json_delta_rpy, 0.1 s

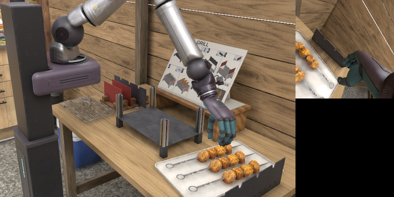R 332 -516 197, -15 -4 -99, 11 -99 2, 43, tips 15 13 125, 21 72 126, 4 71 126, -13 71 121, -28 73 109. Base. Camera -404 -1077 686, 57 73 -37, 79 -61 2

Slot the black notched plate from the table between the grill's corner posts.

{"arm": {"position": {"x": 9.7, "y": -20.7, "z": -2.0}, "rotation": {"roll": -0.2, "pitch": -1.4, "yaw": 1.1}, "grip": 0.32, "thumb": {"thumb_x": 0.0, "thumb_y": 3.1, "thumb_z": 0.2}, "index": {"index_x": 0.0, "index_y": -1.4, "index_z": 0.1}, "middle": {"middle_x": 0.0, "middle_y": -1.5, "middle_z": 0.0}}}
